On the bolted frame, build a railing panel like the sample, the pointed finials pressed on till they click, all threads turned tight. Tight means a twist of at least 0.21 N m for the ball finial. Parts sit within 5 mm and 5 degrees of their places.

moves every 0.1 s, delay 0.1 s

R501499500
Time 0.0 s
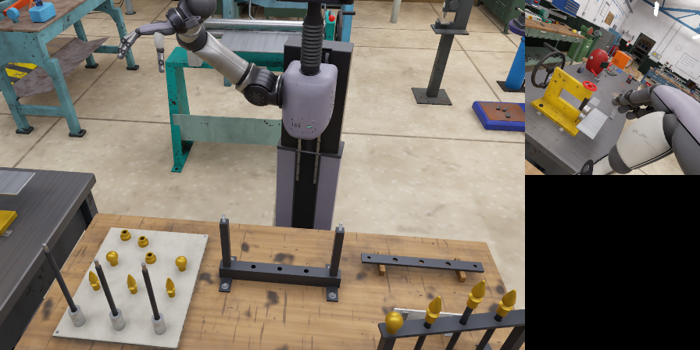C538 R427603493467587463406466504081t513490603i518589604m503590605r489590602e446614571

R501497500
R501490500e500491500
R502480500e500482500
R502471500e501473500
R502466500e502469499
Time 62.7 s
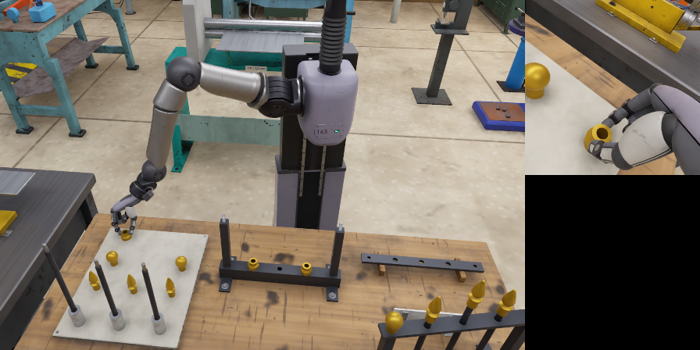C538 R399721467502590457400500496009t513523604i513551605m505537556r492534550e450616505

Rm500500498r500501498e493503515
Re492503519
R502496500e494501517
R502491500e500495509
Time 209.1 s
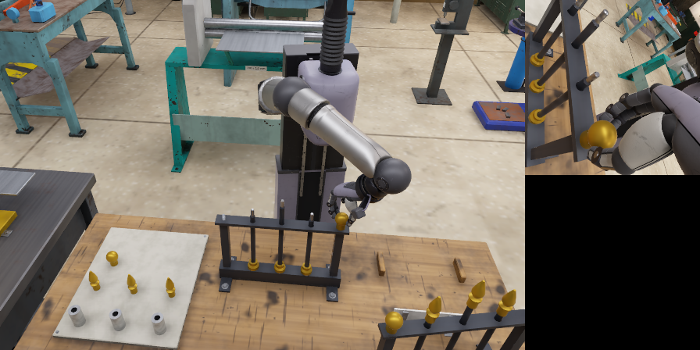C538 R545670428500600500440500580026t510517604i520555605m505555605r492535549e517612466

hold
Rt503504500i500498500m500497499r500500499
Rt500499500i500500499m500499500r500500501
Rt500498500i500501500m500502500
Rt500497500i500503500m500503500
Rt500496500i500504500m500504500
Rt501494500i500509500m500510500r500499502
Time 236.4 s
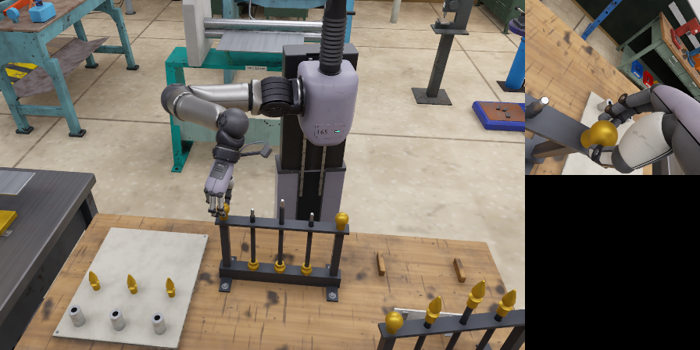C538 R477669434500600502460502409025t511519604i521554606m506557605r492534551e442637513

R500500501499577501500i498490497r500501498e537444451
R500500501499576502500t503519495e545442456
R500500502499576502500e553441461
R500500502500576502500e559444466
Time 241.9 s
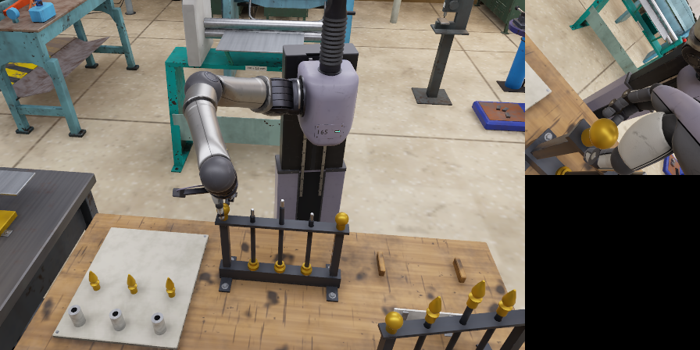C538 R476669435500600499496501600038t512514604i520564605m505564605r492534556e466614482

R499498501501424500500
R499499500501424500500e492481525
R500499500501424500500
R502499499500424500500
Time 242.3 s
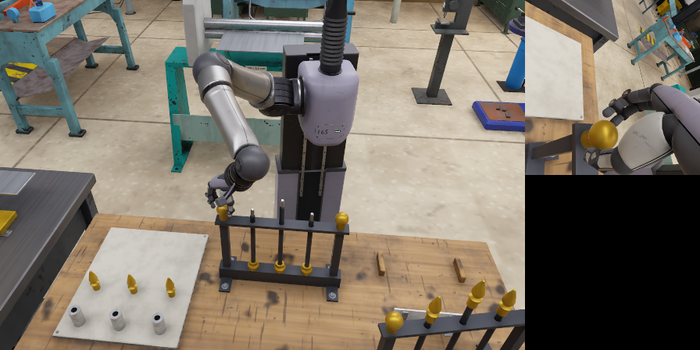C538 R476669435500600500432500573038t512514604i520564605m505564605r492534556e470605487

R503499500500424500500
R503499500500424500500e457517546
R504499500500424500500e445545546
R505499499500423501500e439578544
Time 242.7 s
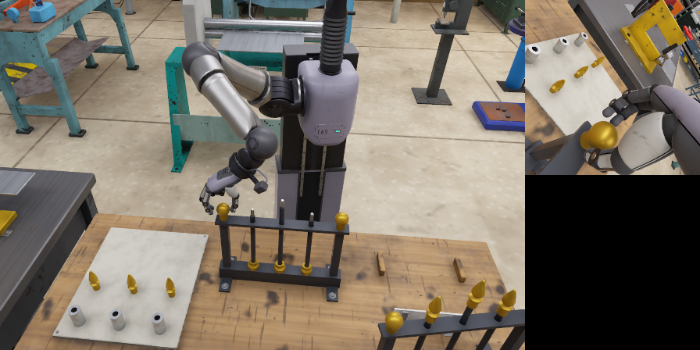C538 R476669434501600500401501490038t512514604i520564605m505564605r492534556e460604499

R505499499499423501500e444603541
R503499499498424501500e459606539
R501498500498425501500
R500499501499427501500e487569531
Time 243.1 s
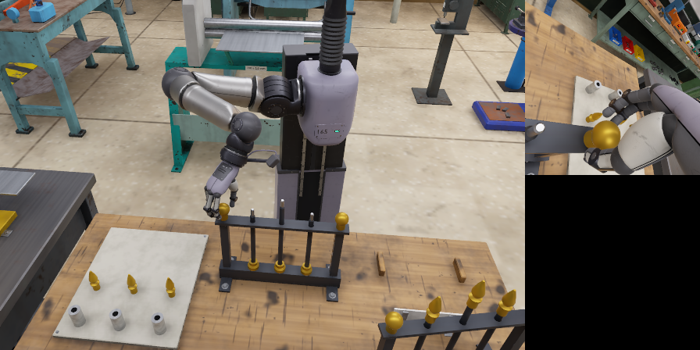C538 R477669434501600501441502420038t512514604i520564605m505564605r492534556e443630512

R500499501499434501500
R500499501498445501500
R500499500498463500500
R501499500499479500500
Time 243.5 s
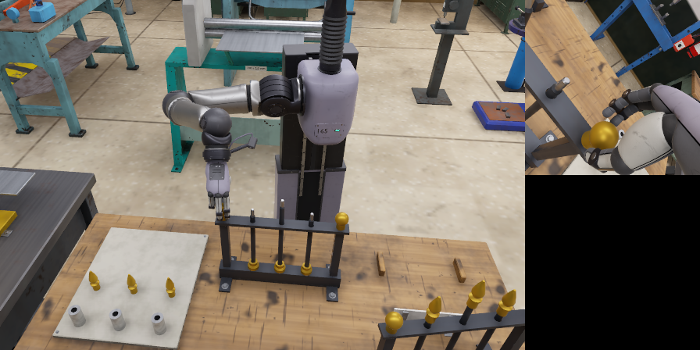C538 R477669434500600501509501400038t512514604i520564605m505564605r492534556e440648520

hold
hold
hold
hold
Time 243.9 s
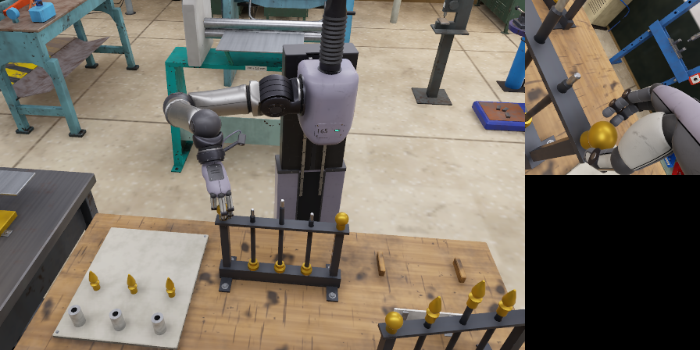C538 R477669434500600500527500404038t512514604i520564605m505564605r492534556e440649520

Rt500504500i500496500m500496500
Rt500505500m500495500
Ri500496500
Rt501500500i500496500m500495500
Ri500496500m501495500
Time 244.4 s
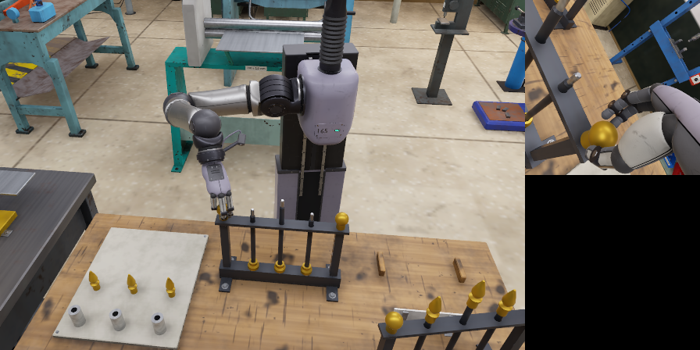C538 R477669434500600500527500404031t512517605i520561605m505560605r492534556e440649520

Rt500499500i500496500m501495500
Ri500496500m500499500
Ri500496501
Ri500496501
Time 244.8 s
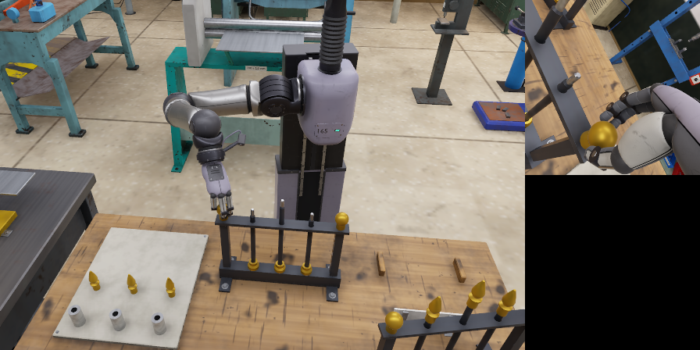C538 R477669434500600500527500404028t512515605i520556605m506556606r492534556e440649520

Ri499495500
Rt501507499i499497499m500496499r500500499
Rt501513498i499495498m500494498r500500497
R501499501500502500500t501514498m500493498
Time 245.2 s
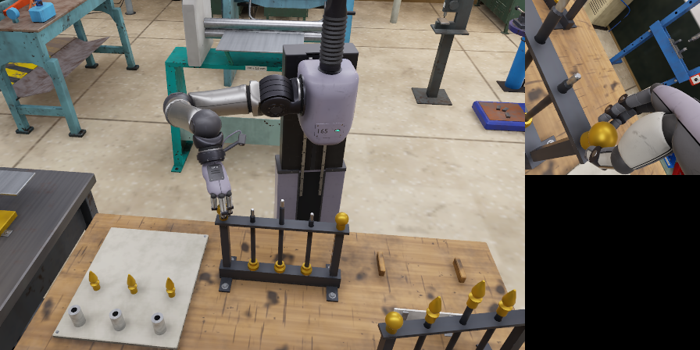C538 R477669434500600500527500404026t512516605i520554606m505556605r492534555e440649520

R501499501500514500500t501514498i499493498m500493498
R500499500500529500500r500500498
R500500500500547500500m500492497r500500498
R500500499500561500500r500500498
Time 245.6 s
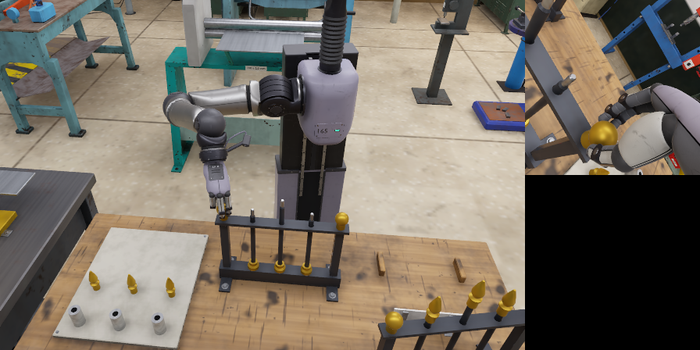C538 R477669434500600501510501401024t512518605i521554606m505556606r492534552e440648520

R500500500499570501500e507457471
R499500500499574501500t502514497i498492498m500491497r500500498
R499500500499576501500t502516496i498491497m499490497r500500498
R499499501499576501500t502517495i498490496m499490496
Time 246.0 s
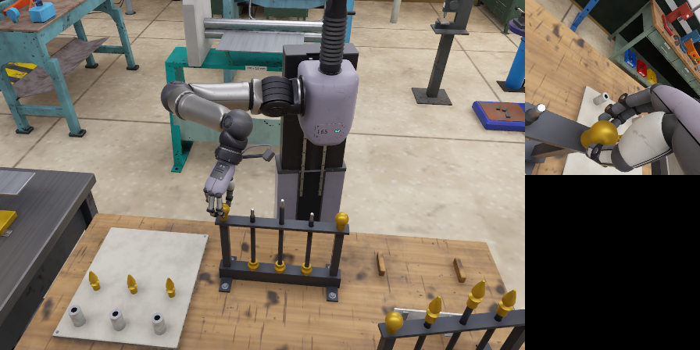C538 R477669434500600501442501419024t512518605i520554606m506556605r492534550e442637513

R500500501499576501500r500501498e537442452
R501500502499576502500i498491497e546439456
R501499503499576502500e554438461
R501499503500577502500e560443466
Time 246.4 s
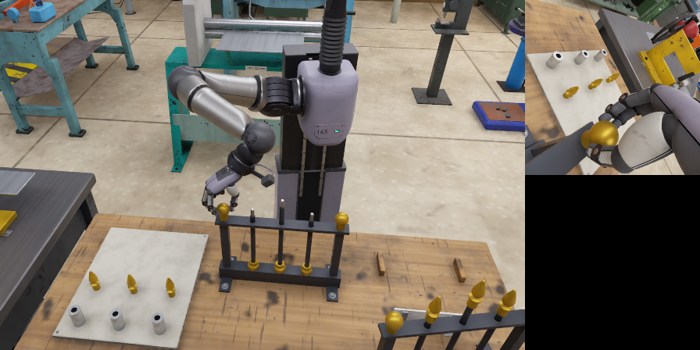C538 R476669434501600501401501486024t513518604i520554605m505555605r492535548e451619498

R501499503500577501500t501517496r499501499e561453470
R501499503499577501500e556467472
R501499502498577501500
R502499502499577501500
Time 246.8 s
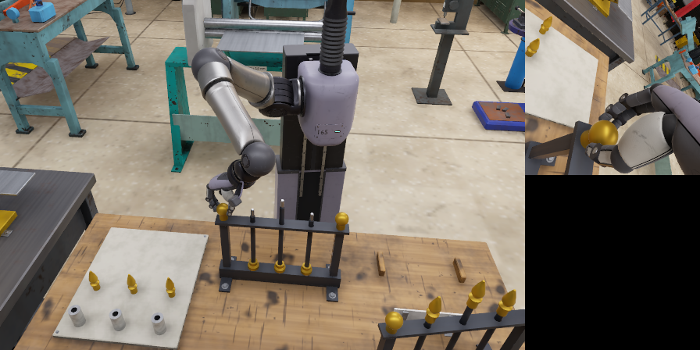C538 R476669435500600501416499555024t514518604i520554605m505555605r491536547e469604488

R502499502499577500500
R503499502500576500500
R503499502500576500500t499518496
R503499501500576500500
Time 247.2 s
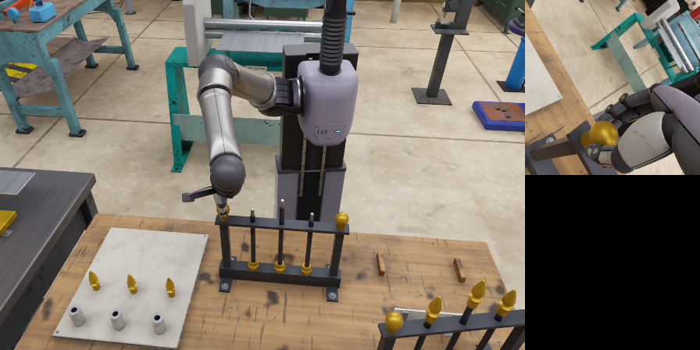C538 R476669435500600500494500600024t513518604i520554605m505555605r491536547e474605482

R503499501500576500500e466516518
R504499500500576500500t500516496i499492498m500492497e453523530
R504499500501576500500t501517496i499491498m500491497e443533541
R503499500501576499500t501515496i499492498m500492497e442540550
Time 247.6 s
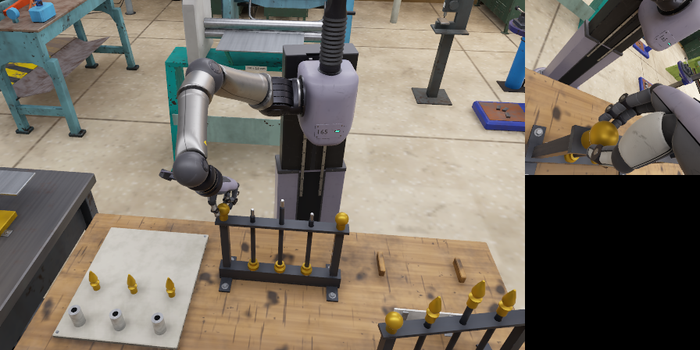C538 R476669435499600499568501573024t512518604i520554605m505555605r491536547e465610487

R503500499501576499500t501517496m500491497e445548557
R503500499500576499500i498492497e452555558
R503500498500576499500e460567556
R503499498500575499500
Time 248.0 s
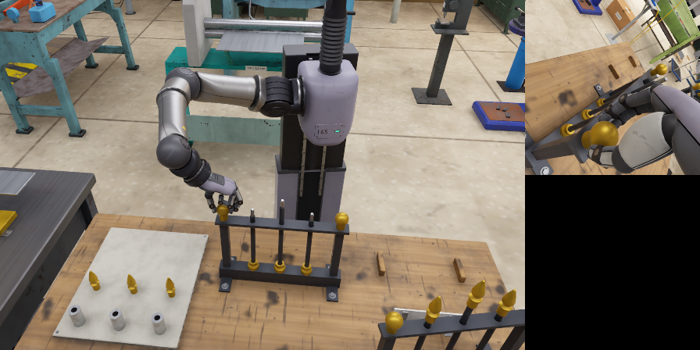C538 R477669435499600500599501511024t511518604i520553605m505556605r491536547e448623503

R502499497499568499500
R501499497499557499500
R501499498499538499500t503518496
R501499499499521499500
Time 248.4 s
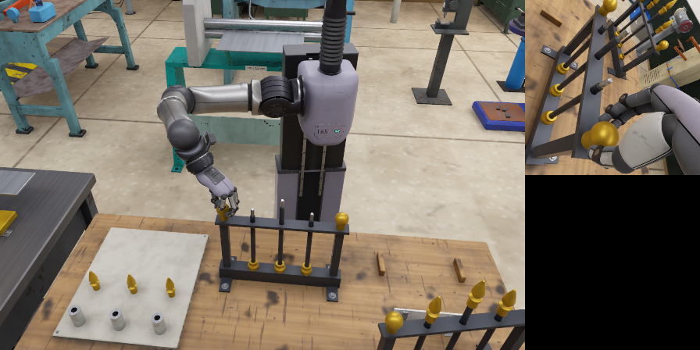C538 R477669435499600500577501436024t511518604i520553605m505556605r491536547e441641516

Rt503513497i499494498m500493497
hold
R501499499500501500500
hold
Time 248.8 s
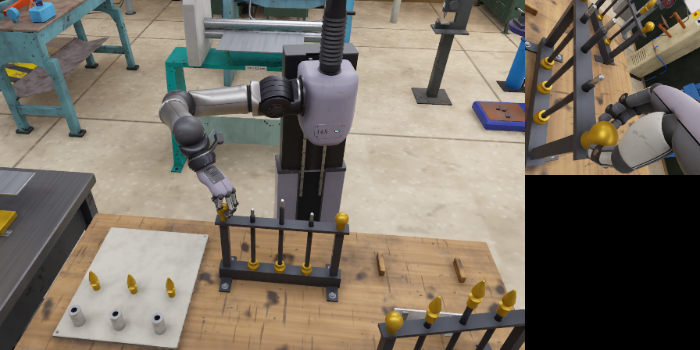C538 R477669435500600500569500427024t512518604i520554605m505556605r491536547e440646518

R501499500
Rt501510498i499496499m500495498
Rt500503500i500499500m500498500
Rt500499500i500501500m500501500
Rt500498500i500502500m500502500
Rt500497500i500503500m500503500
Rt500496500i500504500m500504500
Rt500496500i500508500m500506500r500499504
Rt501500500r501498505
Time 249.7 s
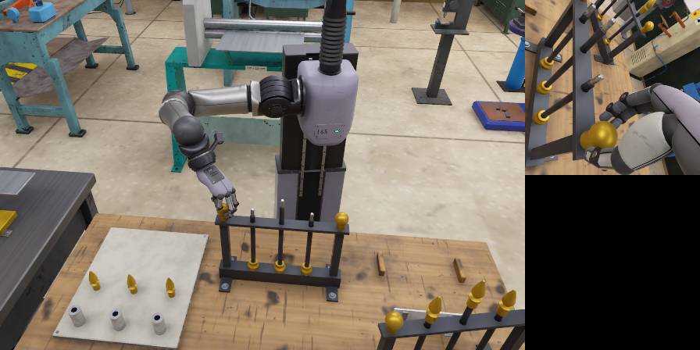C538 R477669435500600500569500427031t512514605i520557605m505559606r491536547e440646518

Rr501498506
Rr500499505
R501500500500498500500t500501500r500500504
R501500501500486500500m501501500
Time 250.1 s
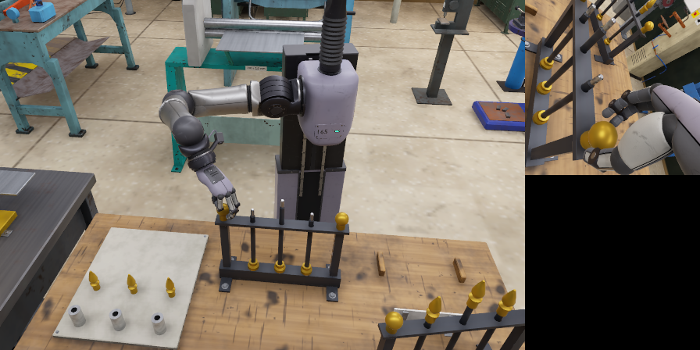C538 R477669435500600500569500427037t513514605i520564605m505564605r492534553e440646518

R501500501501472500500
R501500501501453501500
R501499501500440500500e512455467
R501498501500430500500
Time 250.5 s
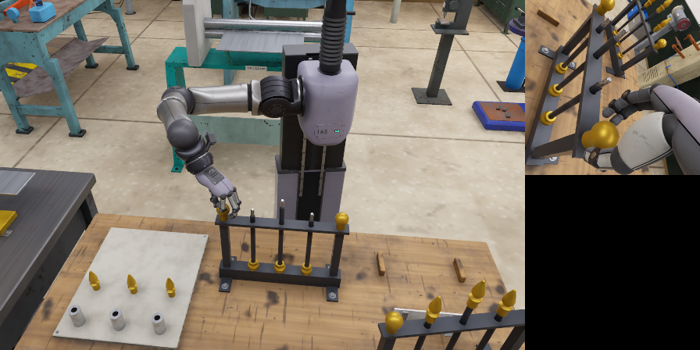C538 R477670435499600501584501445038t513514605i520564605m506564605r492534555e441640516

R501498500499426499500
R502498500499424498500
R502499500500424498500
R502499500500424498500
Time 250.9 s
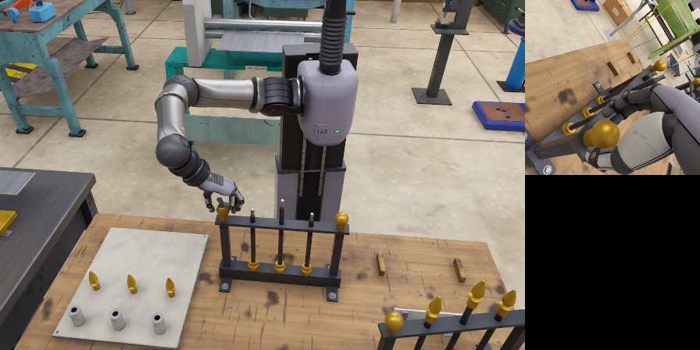C538 R476669435498600500598502518038t513514605i520564605m506564605r492534555e448627501

R501499500500424499500
R501499500501424499500e533487466
R500499501501423500500e533479474
R500499500501423500500e532471483
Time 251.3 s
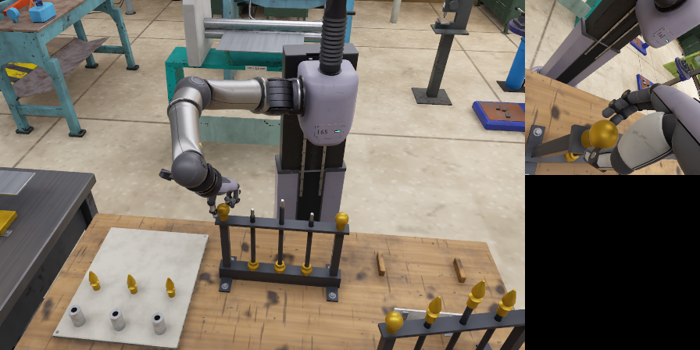C538 R476669435500600499555501584038t513514605i520564605m506564605r492534555e458621487

R500498500501424500500e532462493
R500498500501424500500e532456502
R499498500501424500500e524458511
R499498501501424500500
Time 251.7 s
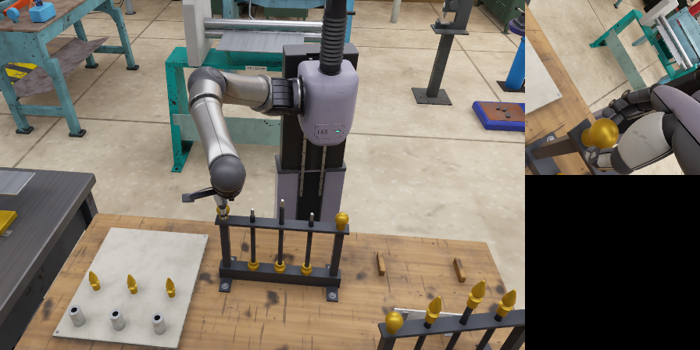C538 R476670435500600499476501597038t513514605i520564605m506564605r492534555e468611483

R499498501501424500500
R500499500500424500500
R501499499500424500500
R503499499500424500500
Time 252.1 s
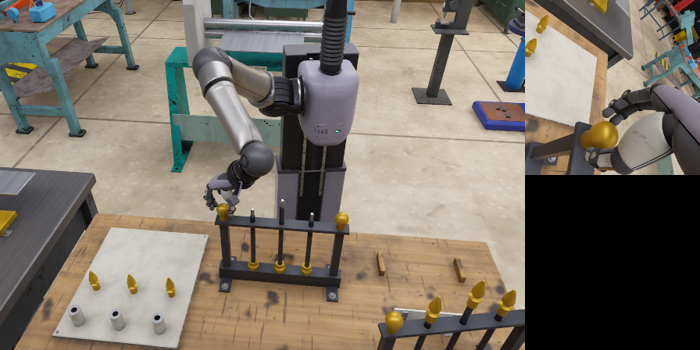C538 R476669435500600500418500557038t513514605i520564605m506564605r492534555e469603489

R504498499500424501500
R504499499500424501500e446543546
R505499500500424501500e438576545
R505499499500424500500e440605542
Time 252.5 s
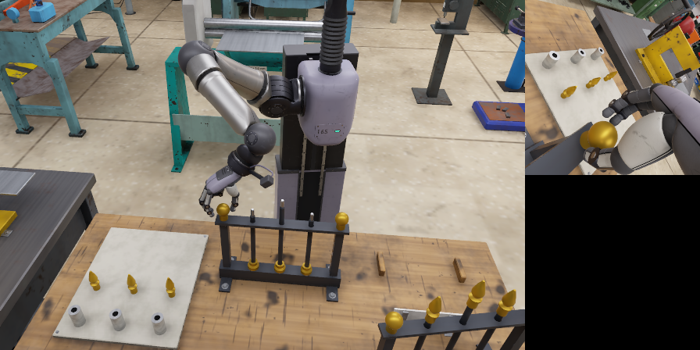C538 R476669434501600501405501470038t513514605i520564605m506564605r492534555e457606502

R503499499499424500500e456611538
R501499500499425501500
R499499502498427501500e486574532
R500499502498434501500
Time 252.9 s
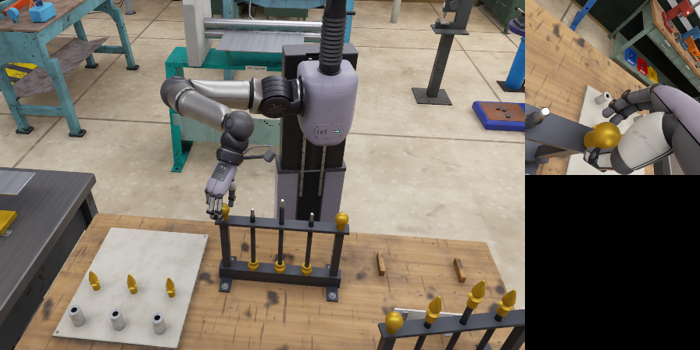C538 R477669434501600502458502409038t513514605i520564605m506564605r492534555e441637514

R500499501498444501500
R500499500498463500500
R500499500499479500500
R501499500
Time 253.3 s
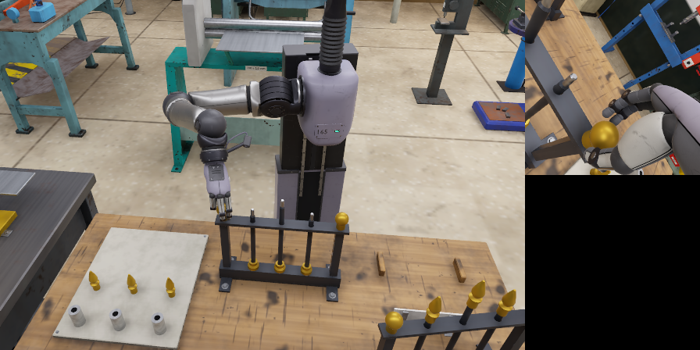C538 R477669434500600500519500402038t513514605i520564605m506564605r492534555e440649520

hold
hold
hold
Rt500505500i500495500m500495500
hold
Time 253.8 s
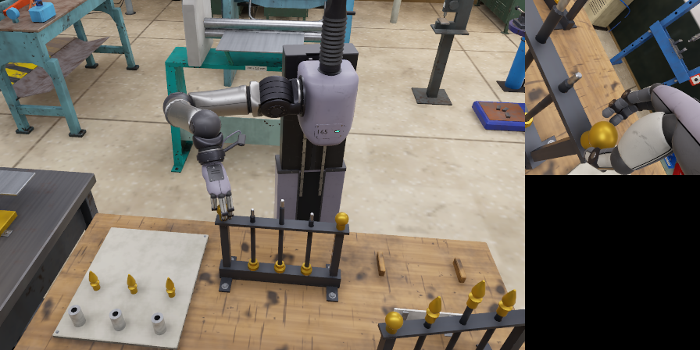C538 R477669434500600500527500404038t513514605i520564605m506564605r492534555e440649520

Rt500505500i500495500m500494500
Rt500500499i500494500m500494500
Rt500499500i500494500m500494500
Ri500494500m500499500
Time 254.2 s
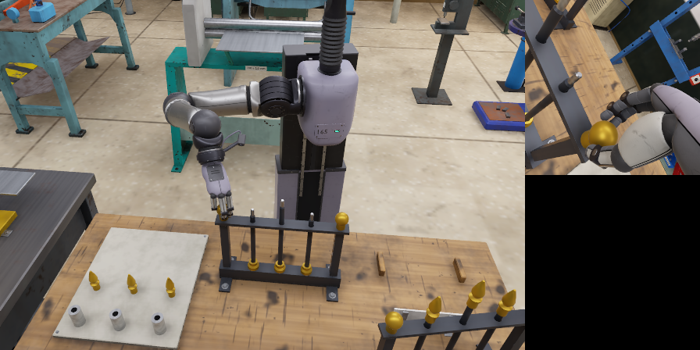C538 R477669434500600500527500404029t513517605i520558605m506559606r492534555e440649520

Ri499494500
Rt500501500
Rt500507499i499497499m499495499
Rt501513498i499494498m499492498r500500498
R500500501500502500500t501517496i499492497m499490497
R500500501500514500500t501513497i499493497m500493497r500500497
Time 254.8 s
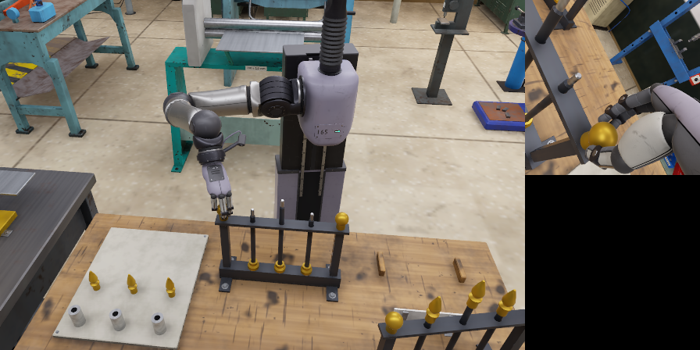C538 R477669434500600500527500404025t513517605i520553606m505556606r492534555e440649520

R500499500500529501500i499494498
R500499500500547501500i498493497r500500498
R500499500500561501500t501511498i499493498r500500498
R499499500499570500500r500500498
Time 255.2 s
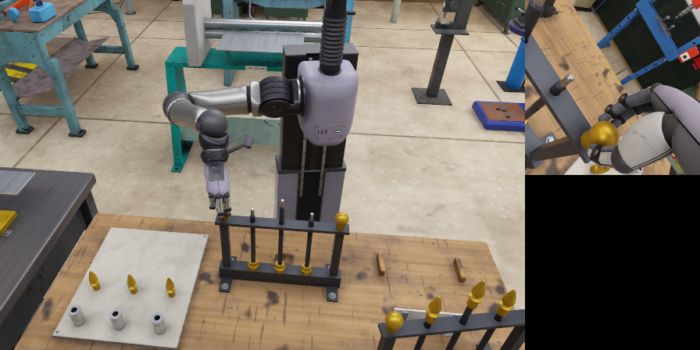C538 R477669434500600501504501400024t512518604i520553605m505556605r492534552e440647520

R499499500499574500500t501513497i499492498m500492497r500500498e513447463
R499499501499576501500t502514497m500491497r500500498
R499499501499576501500t502516496i498491497m499490496r500501498
R500499501499576502500r500501498e536447450
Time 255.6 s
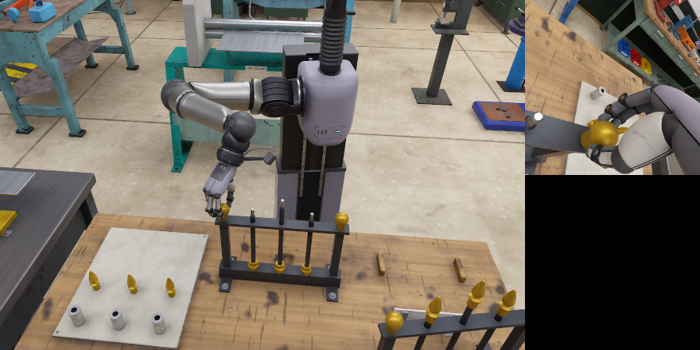C538 R476669434501600501434502425024t512518604i521553605m506556605r492534550e443632510

R501500502499576502500m499491497e544445454
R501499502499576502500r500501499e552443460
R501499503499577502500e558445466
R501499503499577501500e561452470
